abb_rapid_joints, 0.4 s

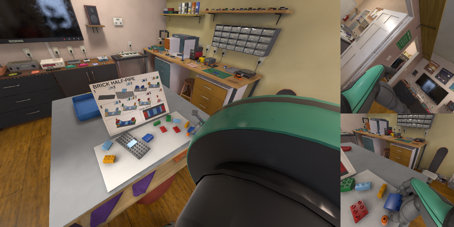R joints -42 22 41 119 12 -52 87, 277 -577 27, 51 3 -86, 7 -100 1, 36, tips 15 12 125, 15 82 126, 6 44 74, -10 40 66, -22 39 59. L joints -24 12 80 143 95 -53 50, 281 449 426, 84 -54 -2, -53 -82 -22, 96, tips 15 12 123, 21 -106 124, 4 -106 125, -13 -107 122, -28 -104 102. Torso joints 325. Base. Head -51 36. Camera 77 -68 554, 48 -63 -62, -78 -63 4
T_ROB_R: MoveAbsJ [-42.0,22.3,40.8,119.4,12.4,-52.0,86.6], vmax, fine, tool0;
T_ROB_R: g_MoveTo 36.0;
T_ROB_R: Set_thumb [14.7,11.9,124.5];
T_ROB_R: Set_index [15.4,82.1,125.7];
T_ROB_R: Set_middle [6.4,43.9,74.4];
T_ROB_R: Set_ring [-10.0,40.2,66.1];
T_ROB_R: Set_little [-21.7,39.2,59.4];
T_ROB_L: MoveAbsJ [-23.5,11.6,80.3,143.2,94.9,-53.0,50.0], vmax, fine, tool0;
T_ROB_L: g_MoveTo 96.0;
T_ROB_L: Set_thumb [15.1,12.0,123.1];
T_ROB_L: Set_index [21.1,-105.6,124.2];
T_ROB_L: Set_middle [4.0,-106.2,125.3];
T_ROB_L: Set_ring [-12.6,-106.9,121.5];
T_ROB_L: Set_little [-28.1,-104.4,102.2];
Set_torso [325.3];
Set_base [0.0,0.0,0.0];
Set_head [-51.0,36.4];

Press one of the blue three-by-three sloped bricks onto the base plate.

T_ROB_R: g_MoveTo 13.1;
T_ROB_R: Set_thumb [14.8,21.4,124.6];
T_ROB_R: Set_index [14.6,72.9,125.7];
T_ROB_R: Set_middle [6.4,43.8,74.4];
T_ROB_R: Set_ring [-9.6,40.4,65.9];
T_ROB_R: Set_little [-21.5,39.2,59.4];
Set_base [-0.1,0.0,0.0];
